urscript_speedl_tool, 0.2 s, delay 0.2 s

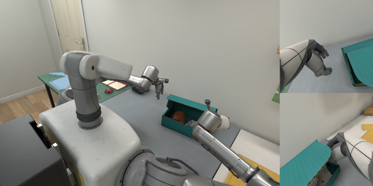R 412 578 684, 0 67 74, 99 8 -8, 2, tips 18 47 133, 25 68 135, 6 64 135, -11 60 131. L 133 538 888, 14 99 3, -29 7 -95, 45, tips 14 -20 134, 25 -81 135, 7 -81 135, -11 -81 132. Base. Camera 724, 0 51 86, 100 -1 0

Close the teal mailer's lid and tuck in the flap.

speedl(in_tool([0.001, -0.003, 0.000, 0.00, 0.00, 0.00]), a=5) # right
rq_move(255) # right
set_thumb([0.000, 0.016, -0.005]) # right
set_index([-0.003, -0.008, 0.000]) # right
set_middle([0.000, 0.000, 0.000]) # right
set_ring([0.000, 0.000, 0.000]) # right
speedl(in_tool([0.076, -0.012, -0.195, 0.19, 0.05, 0.76]), a=5) # left
rq_move(147) # left
set_thumb([0.000, 0.000, 0.000]) # left
set_index([0.000, 0.000, 0.000]) # left
set_middle([0.000, 0.000, 0.000]) # left
set_ring([0.000, 0.000, 0.000]) # left
set_base([0.000, 0.000, 0.00])
